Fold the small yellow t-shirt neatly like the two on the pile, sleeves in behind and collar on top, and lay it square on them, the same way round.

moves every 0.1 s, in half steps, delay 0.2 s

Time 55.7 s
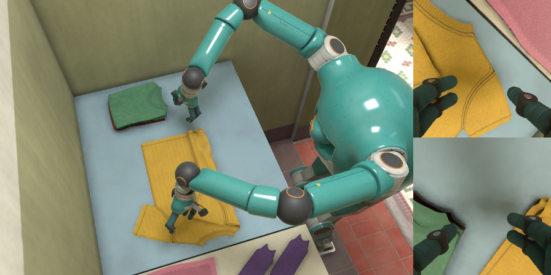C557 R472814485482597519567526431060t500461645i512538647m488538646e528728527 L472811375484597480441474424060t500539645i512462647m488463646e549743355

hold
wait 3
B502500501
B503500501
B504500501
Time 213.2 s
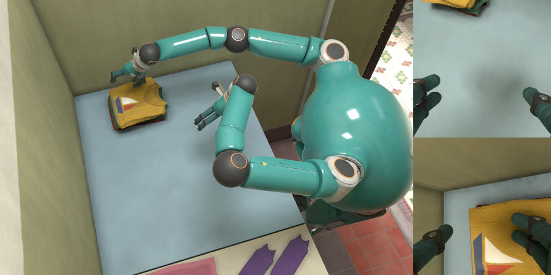C557 R414804512445581520582550526070t500456645i512543646m488543646e520753512 L499789458458590515577526559100t500559646i512442647m488442647e510730375

R496508498497500505500
R500514500
R499516502
R499516502
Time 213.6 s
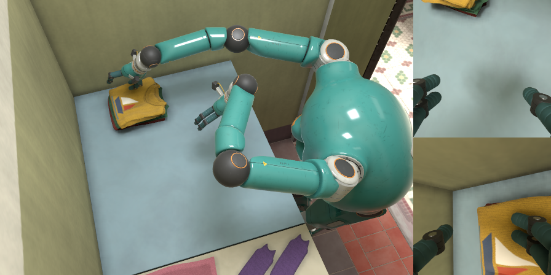C557 R413806511441578519580555525070t500456645i512543646m488543646e520753514 L499789458458590515577526559100t500559646i512442647m488442647e510730375

R500518500
R500516500
R500514500
R500510500
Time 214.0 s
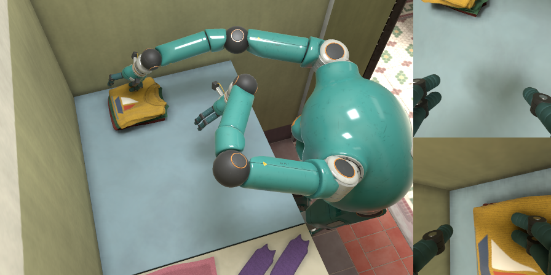C557 R412809511441578519580555525070t500456645i512543646m488543646e520755514 L499789458458590515577526559100t500559646i512442647m488442647e510730375

hold
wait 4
R500502500
hold
R500504500
